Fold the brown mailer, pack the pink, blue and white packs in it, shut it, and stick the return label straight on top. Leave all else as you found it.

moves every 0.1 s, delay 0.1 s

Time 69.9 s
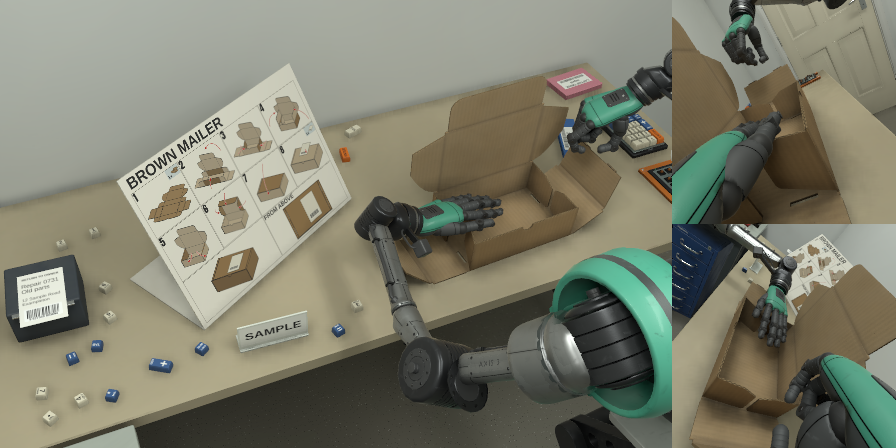C545 R619739540488599499401488492013t517527606i517567608m506543574r490540566l479539559e715712495 L557772508544590506424540449027t552395574i526359600m505347602r482355598l460376585e533739416

R532496508500516505500 Li500501500
R519498506500510503500 Lt501501501i501497496
R506500503
hold
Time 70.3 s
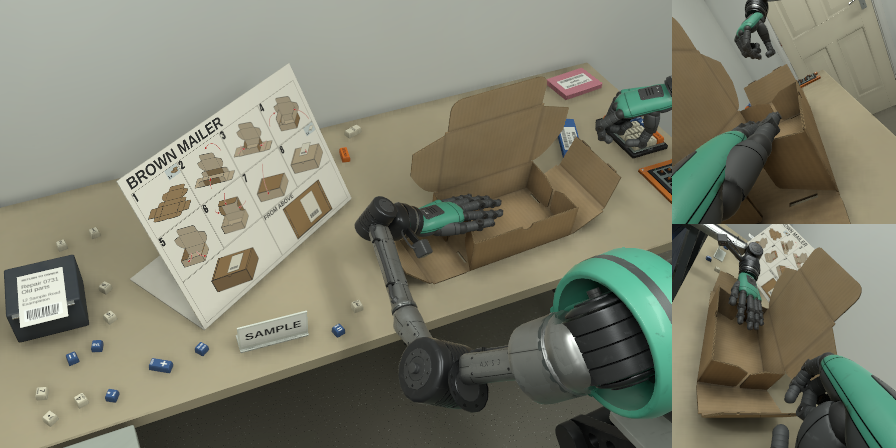C545 R630738542483598502402483509013t517527606i517567608m506543574r490540566l479539559e724708490 L557772508544590506424540449026t551395574i526361602m505347602r482355598l460376585e534739416

Ll499501500
hold
Li500501500l499500498
R500500500 Ll500501499
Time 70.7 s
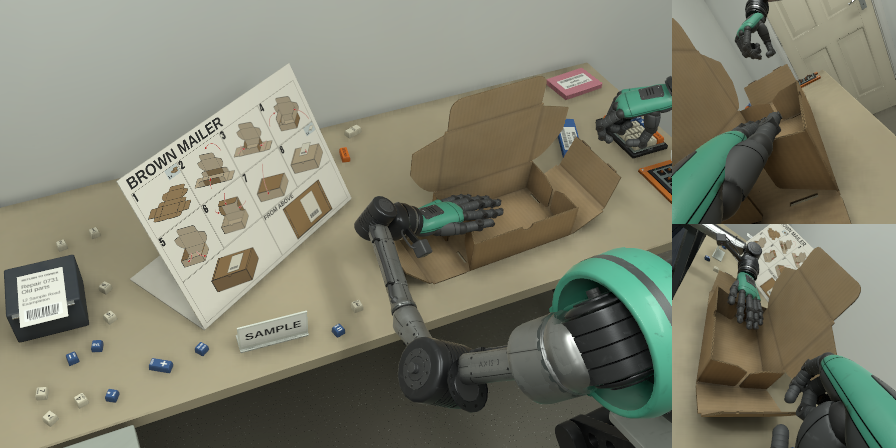C545 R629738543483598502402483509013t517527606i517567608m506543574r490540566l479539559e724708490 L557772508544590506424540449027t551395574i527359600m505347602r482355598l460377585e533739416

Li500497496l500500499
R500500500 Ll501501501
R500500500
hold
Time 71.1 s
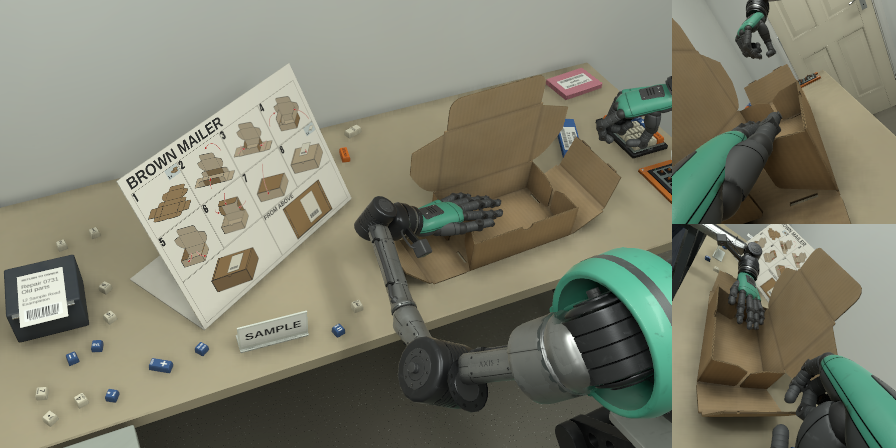C545 R630738542483598502402483509013t517527606i517567608m506543574r490540566l479539559e725708489 L557772508544590506424540448027t551395574i526360601m505347602r482355598l460378584e533739416

Ll500500501
Rt500499502i500501502m500500501 Ll500500501
Rt501494509i499509510m500501512 Ll499498499
Rt502480517i501522517m499513534 Ll500499500
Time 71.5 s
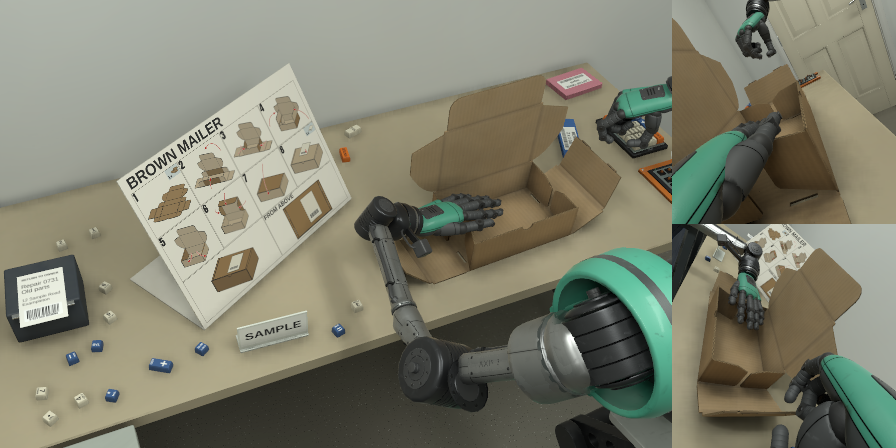C545 R630738542483598502402483509016t517525610i517570613m506543578r490540566l479539559e725708489 L557772508544590506424540449027t551395574i526360601m505347602r482355598l460377584e533739416

Rt501470515i505532512m499542546 Ll500501501
Rt498470507i505525505m501554536 Ll500503503
Ri505514499m501546515 Ll500502503
Rt497491498m501525501
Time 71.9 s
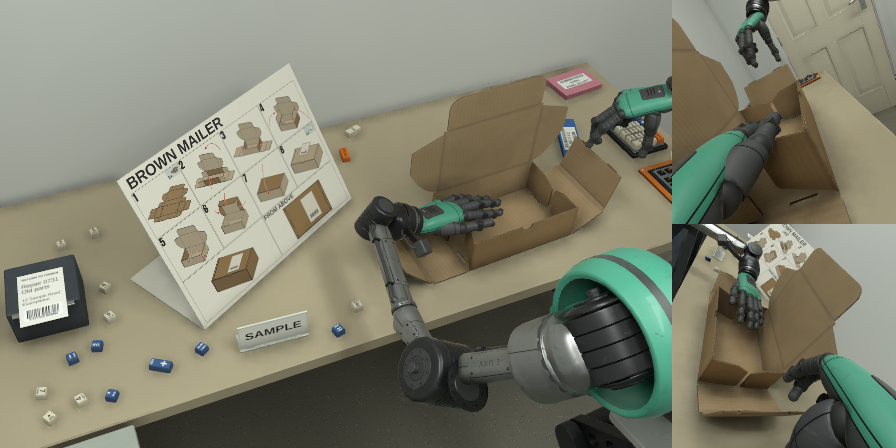C545 R630738542483598502402483509088t517493624i521602625m506590626r490540566l479539559e725708489 L557772508544590506424540449027t551395574i526360601m505347602r482355598l460378585e533739416

Ri502502500
hold
Rm500501500
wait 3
Ll500500499
Lt499500500
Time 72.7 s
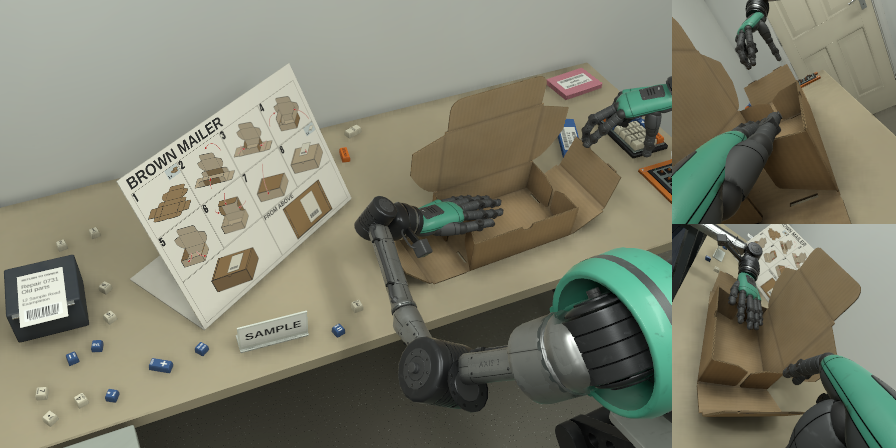C545 R630738542483598502402483509096t515488623i524606624m506606625r490540566l479539559e725708489 L557772508544590506424540449027t551395574i526360601m505347602r482355598l460378587e533739416

hold
Ll500500499
Ll500499499
hold
Ll499499499
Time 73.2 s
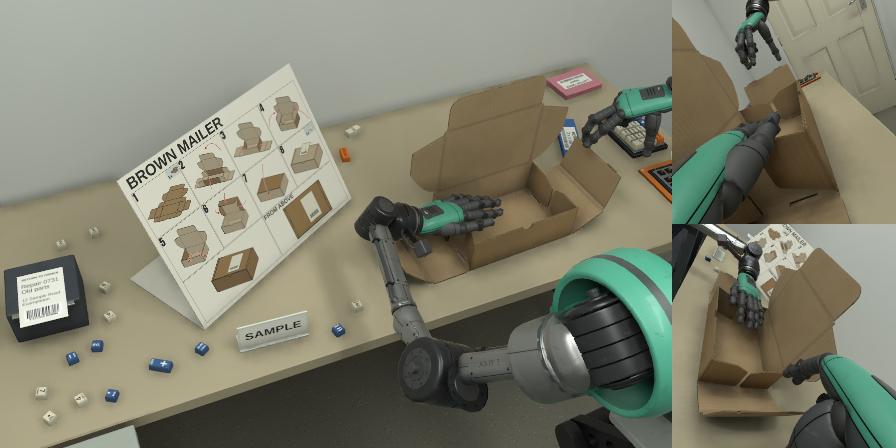C545 R630738542483598502402483509096t515488623i524606624m506606625r490540566l479539559e725708489 L557772508544590506424540449027t550395574i526360601m505347602r482355598l460377585e533739416

Ll499501501
hold
Lt500501501
Ll500501501
Lt501501502l501501502
Lt502501502
Lt502501502
Lt499500501l500500499
Lt499500501l500500499
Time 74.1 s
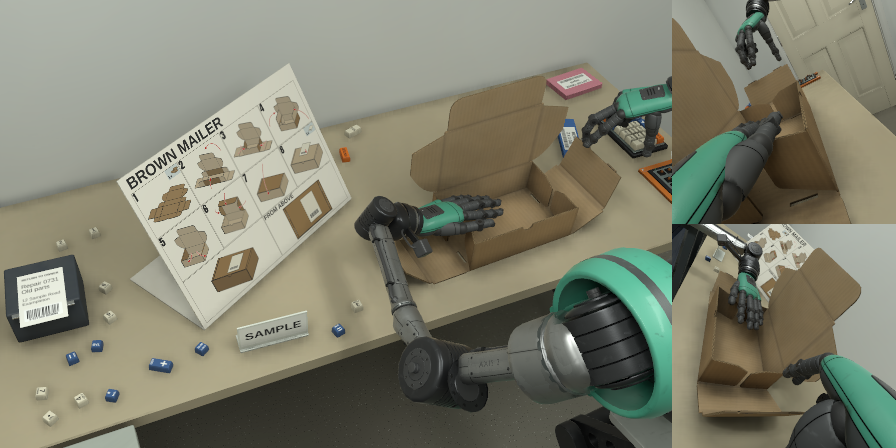C545 R630738542483598502402483509096t515488623i524606624m506606625r490540566l479539559e725708489 L557771508544590506424540449027t553395575i526360601m505347602r482355598l461378586e533739416

Lt497500501
Lt498500501l499499500
Ll499499499
Lt501501501l500500501
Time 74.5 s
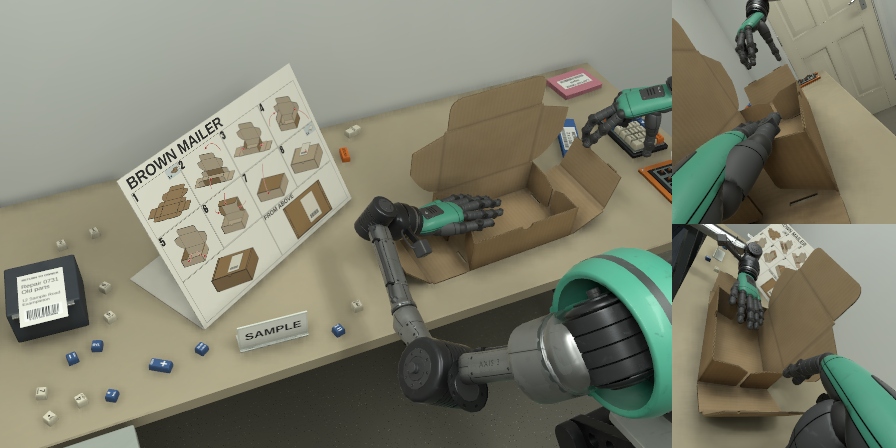C545 R630738542483598502402483509096t515488623i524606624m506606625r490540566l479539559e725708489 L557772508544590506424540449027t550395575i526359601m505347602r482355598l460376584e533739416

hold
hold
hold
Ll499500499
hold
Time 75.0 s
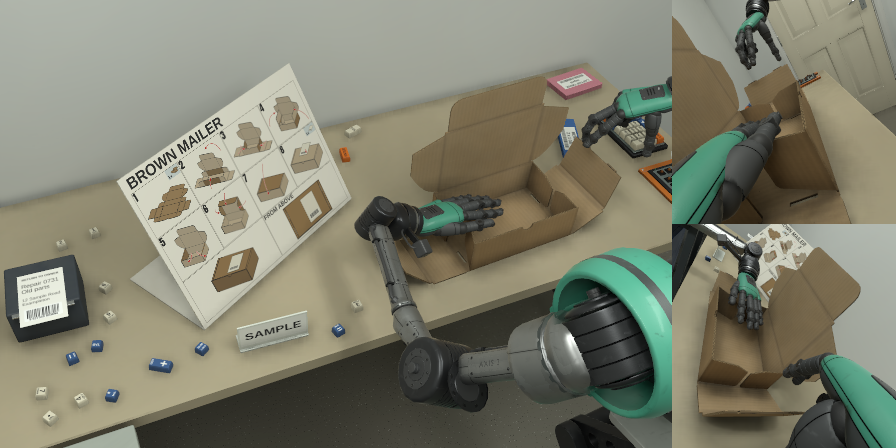C545 R630738542483598502402483509096t515488623i524606624m506606625r490540566l479539559e725708489 L557772508544590506424540449027t551395575i526359601m505347602r482355598l460377586e533739416

Lt499500500i500501500
Li500497496l500499498
hold
Ll500498497
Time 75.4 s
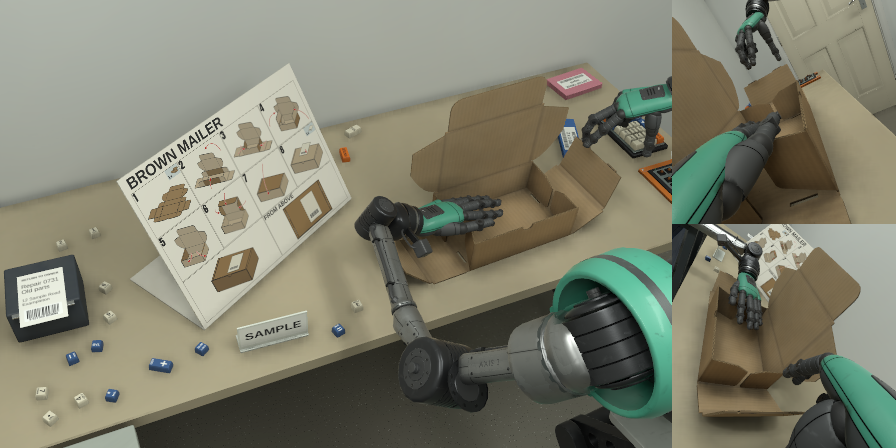C545 R630738542483598502402483509096t515488623i524606624m506606625r490540566l479539559e725708489 L557772508544590506424540449026t550395574i526360601m505347602r482355598l460379588e533739416

Ll500498496
Ll499498496
Li500501500l499497495
Li501497496l499497494
Ll499496493
Ll499496493
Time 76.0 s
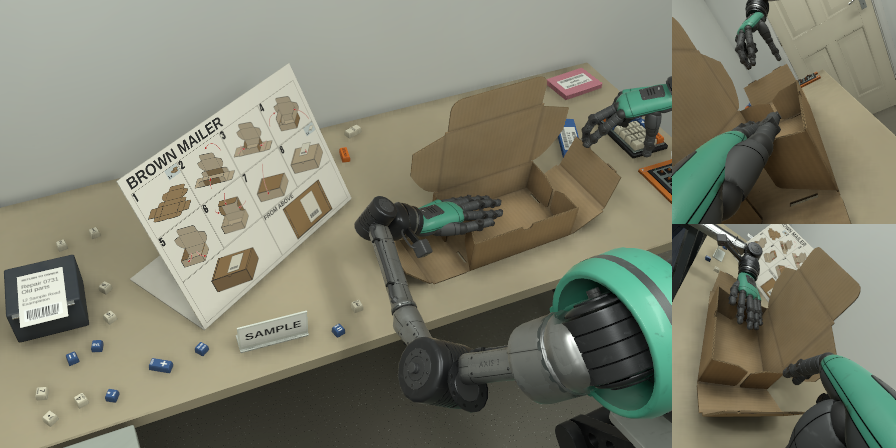C545 R630738542483598502402483509096t515488623i524606624m506606625r490540566l479539559e725708489 L557772508544590506424540449026t550395574i526360602m505347602r482355598l460377586e533739416

Ll499497494
Ll499496492
Li500501500l499497493
Li500497496l499497493
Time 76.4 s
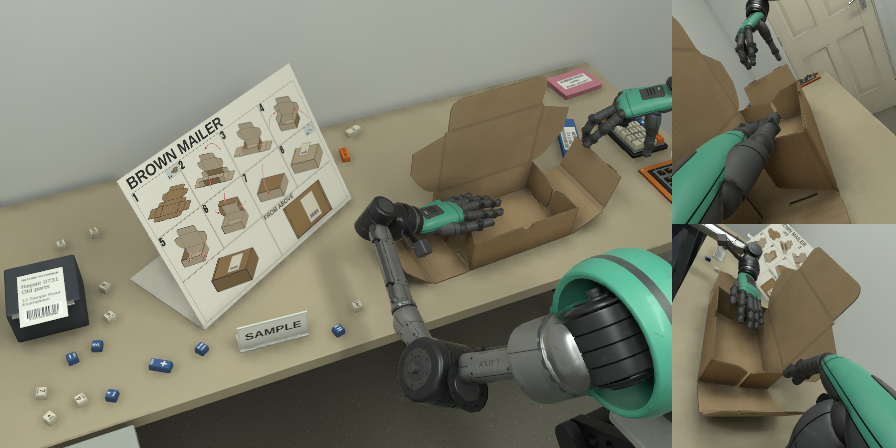C545 R630738542483598502402483509096t515488623i524606624m506606625r490540566l479539559e725708489 L557772508544590506424540449027t550395574i527359601m505347602r482355598l459374581e533739416

Ll499497493
Lt500501501l499497493
R500500501500501500500t500507502i500496501m500498500 Ll499498494
R507504502500503501500t500512502i500490501m500492500 Li500501500l500499495
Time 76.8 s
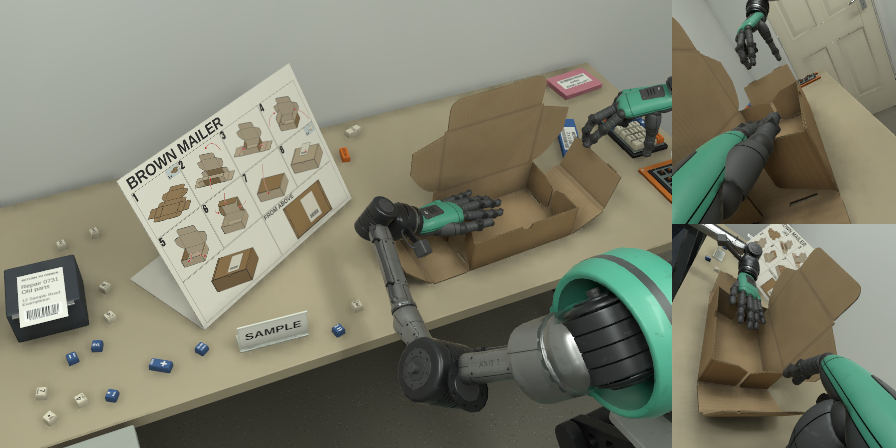C545 R630738542483598502402483509096t515488623i524606624m506606625r490540566l479539559e725708489 L557772508544590506424540449027t550395574i526359600m505347602r482355598l459371577e533739416

R515510503500506503500t500516501i500486501m500488500 Lt502501502i500497497l500499496
R521514504500508504500i500488500m500488500 Lt503502502l500499496
R522514505501508504500t500509500i500489500m500488500 Lt501501502l500502501
R522514506501508504500i500496500m500494500 Lt499500501i500500499l500503503
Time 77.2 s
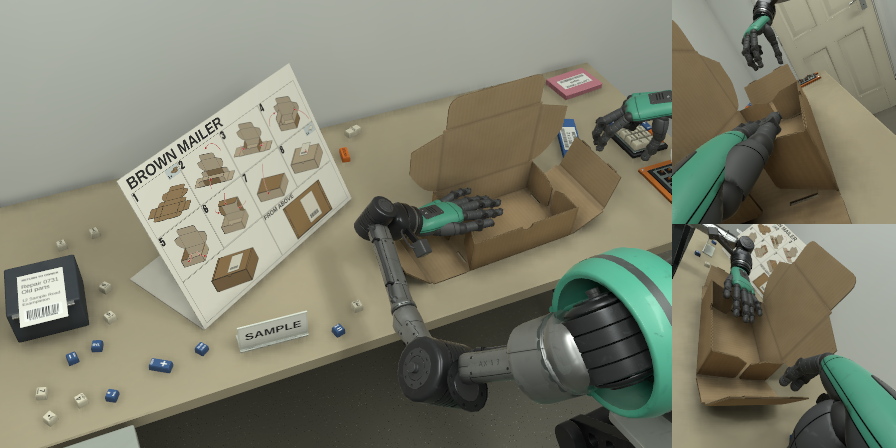C545 R636741544479598504404479518071t515505625i524589626m506593625r490540566l479539559e732703483 L557772508544590505424540448028t552395574i526358599m505347602r482355598l459370572e533739416

R521514505501508504500t500504500i500497500m500495500 Lt500500501i500500499l500503504
R514518503t500503500i500499500m500499500 Lt499500501i501500500l500502504
R505522501500502501500t501515499i500493500m500493500r500500498l500501499 Li501497496l501502505
R499525500t500500499i500500499m500499500r500499500l500500501 Lt498500501l501502505
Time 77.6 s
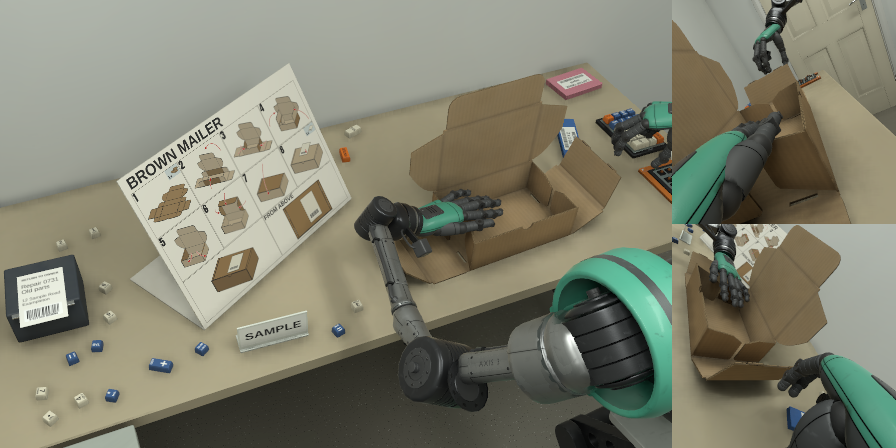C545 R643748545475597507407474525060t515510625i523585626m506587625r490540566l479539559e736699480 L557772508544590505424540448027t552395575i527359601m505347602r482355598l459373577e534739416

R498525500t500496500i500501500m500499500r500500501l500500501 Li499500500l501502504
R498525500r500500501 Li500501500l500502503
R498525500e497509501 Lt499500500i500497496l500502503
R498517500
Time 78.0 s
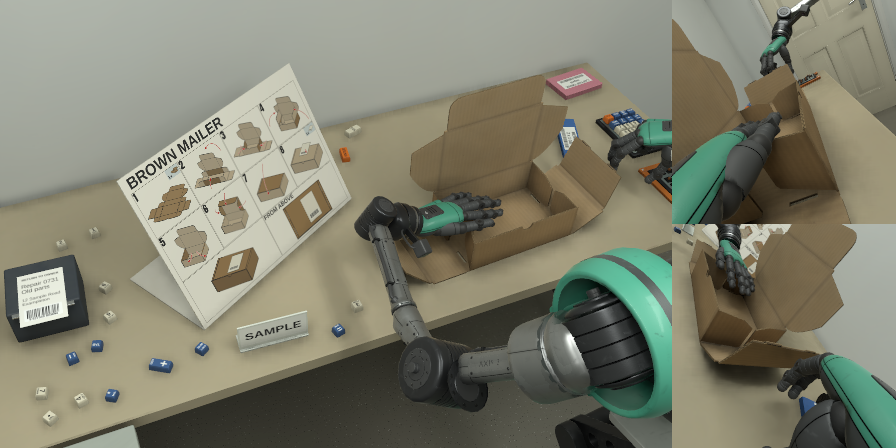C545 R643758545475597507407474526060t515510625i524584626m506584625r490540566l479539560e735703480 L557772508544590506424540449026t551395575i526361603m505347602r482355598l460376582e533739416

Lt499500500l500502503
R500501500 Lt499500501
Ll500502503
Lt499500501l500502503
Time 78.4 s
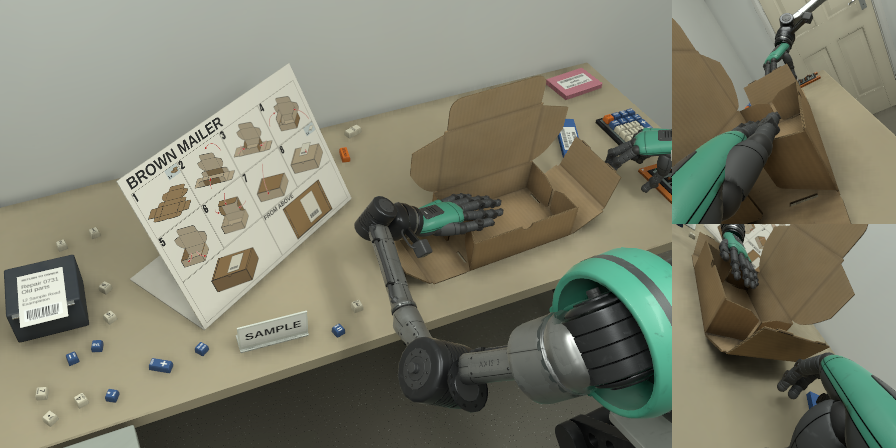C545 R642761545475597507407474526060t515509625i524584626m506584625r490540566l479539560e735703480 L557772508544590506424540449026t550394574i526360601m505347602r482355598l460377585e533739416

Ll500502503
R499501501 Lt500501501l500501501
R490502497500499501500 Ll500499500
R477504492500497503500
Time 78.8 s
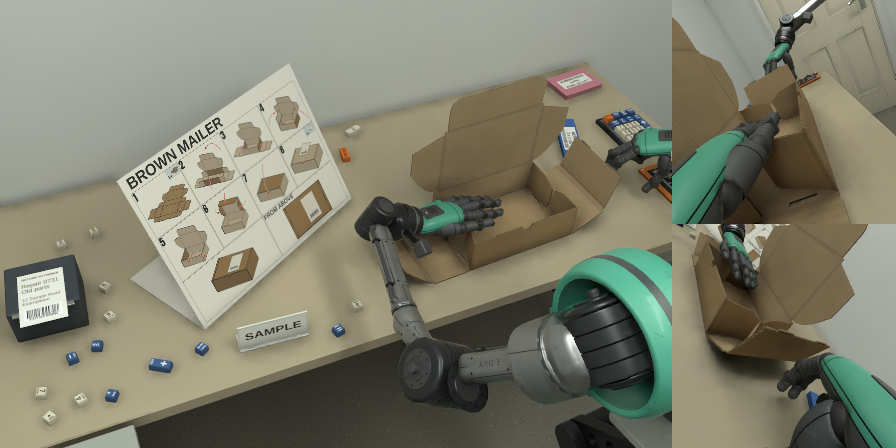C545 R642762545475597507407474526060t515509625i524584626m506584625r490540566l479539560e734704480 L557772508544590506424540449026t550394574i526359601m505347602r482355598l460379587e533739416

R476504493501493506500 Lt500500501l500499499
R484503498502489509500 Lt499500501
R492501502502487511500
R494500503502487512500 Lt500501501l500499499
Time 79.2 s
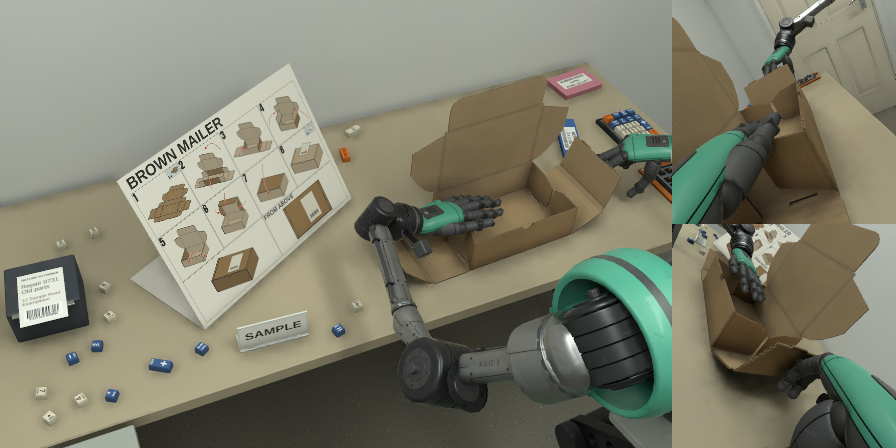C545 R634763542465593505408465514060t515509625i524584626m506584625r490540566l479539560e730713481 L557772508544590506424540449026t550394574i526359601m505347602r482355598l460377585e533739416

R494498503501488512500 Lt502501501
R493498503500488511500 Ll500501500
R492497503500488510500 Ll500502502
R490495502500488510500 Li500501500l500501500
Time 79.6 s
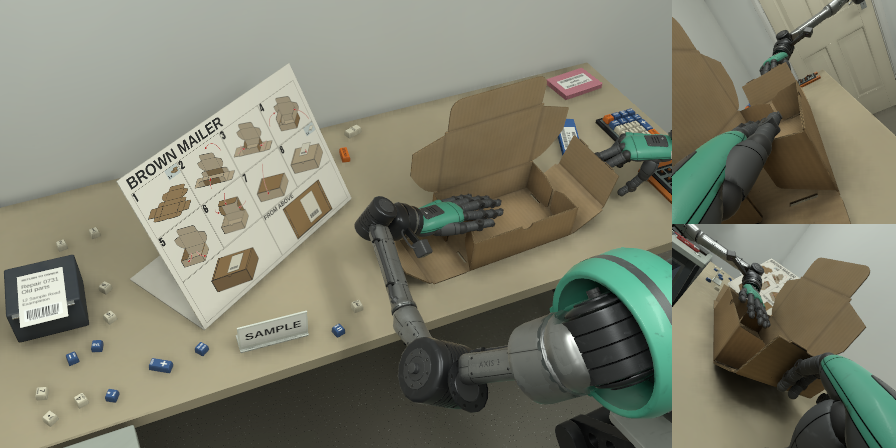C545 R631762543450586498414449498060t515509625i523584626m506584625r490540566l479539560e723723482 L557772508544590506424540449027t552395575i526359601m505347602r482355598l460377585e533739416

R489495501499488510500 Li501497496
R488495501499488509500
R487495500499489508500 Lt500501500l499499499
R487495499498489506500 Lt501501500
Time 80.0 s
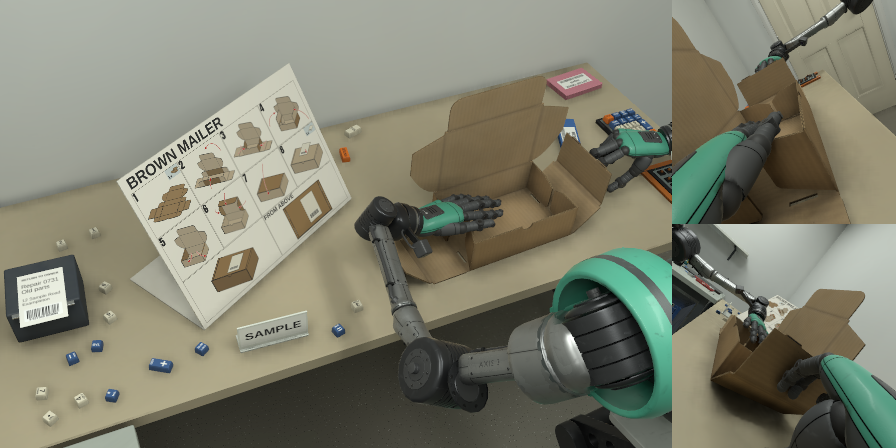C545 R627760543440579489422439486059t515509625i523584626m506584625r490540566l479539560e715727485 L557772508544590506424540449027t552395575i527360601m505347602r482355598l460378585e533739416

R486495499498490505500 Lt500501500i500497496l499499500
R486495499499490504500 Lt501501501i500501500
R482494497499491503500 Li500497496l500501502
R477493495500491501500i501502500e480497513 Lt502501501l501502503
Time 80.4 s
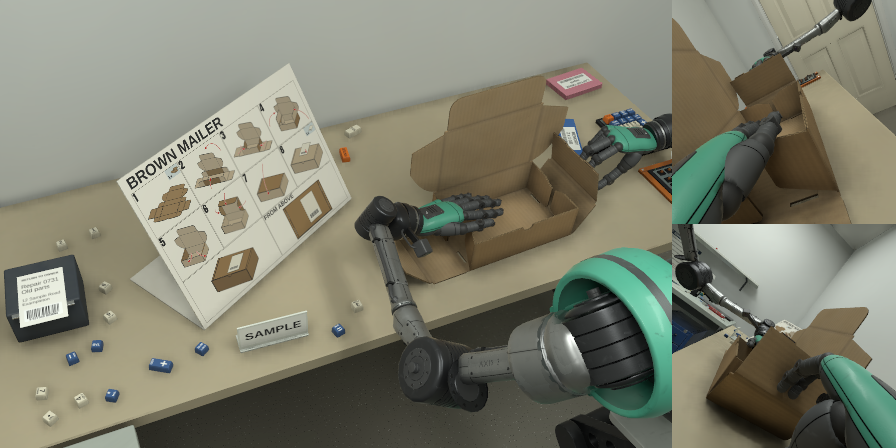C545 R621757542436574478430432476059t515509625i523583626m506584625r490540566l479539560e706729490 L557771509544590506424540449027t552395574i527360602m505347602r482355598l459376583e533739416

R474494492500493499500i501502499 Lt500501501l501503503
R474495490501497498500t500501500i501501500m500499500 Ll501503503
R475497489501500497500t500503500i500499500m500498500 Lt500501502
R476498490502500496500t500509499i499495500m500496499r500500498l500500498 Lt503502502i500501500l500499498
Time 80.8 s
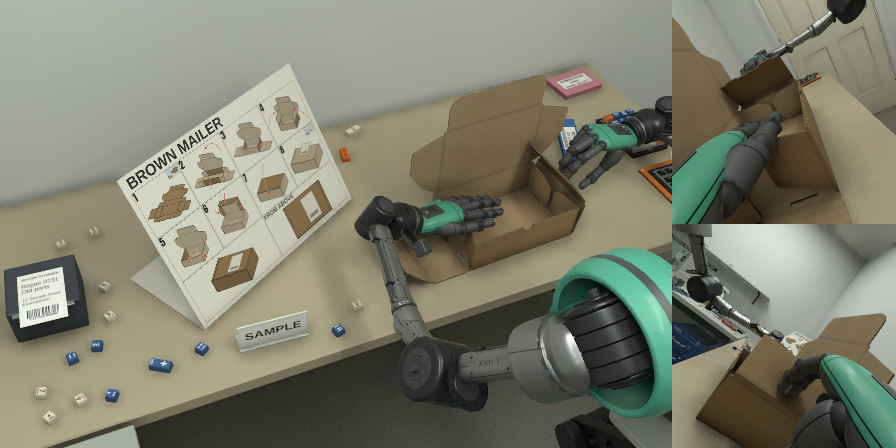C545 R610754538439574472433433469059t515510625i524584625m506583625r490540566l479539560e699729493 L557771509544590506424540449028t552396574i526359600m505347602r482355598l461379588e533739416

R478500491503500493500t501522497i499488499m500490498r500500497l501500497 Lt502501502i500497496l499498497
R480501492504500489500t503534492i498482498m500485497r500500497 Lt501501501
R486503495505500488500t503533489i499480496m500482496r500500497l501501497 Lt499500501l499498498
R492504498505500489500t499487503i501503501m500502503r500500499l500500499 Lt498500501
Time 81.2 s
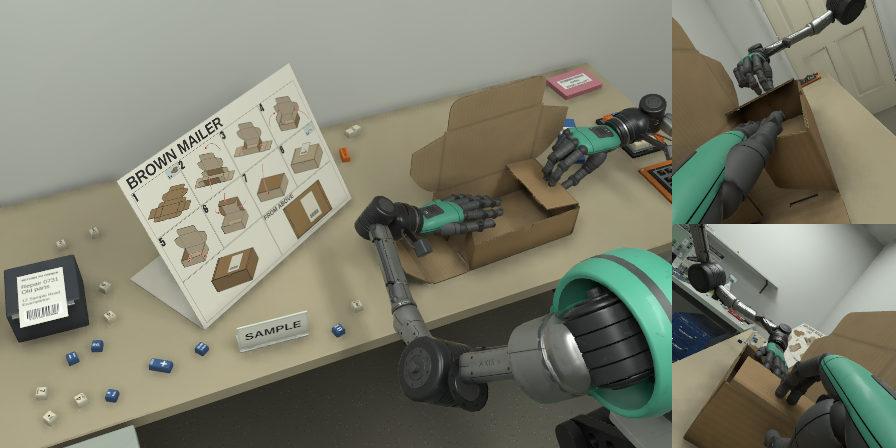C545 R603754534446580475427440467025t516532622i523572624m506572623r490540564l479539557e697729494 L557771508544590505424540448028t554396574i526360601m505347602r482355598l460378585e533739416

R495505498505501490500t498479505i501508502m500508504r500500502l500500502 Lt499500501i500501500
R495506498504501490500t498484505i501507502m500507504r500500504l500500504 Li501497496l500501501
R497506500504500490500t500505500i500496500m500496500r500500502l500500502 Lt498500501
R499506501504500490500t501511498r500501499l500500499e500490507 Ll500501501
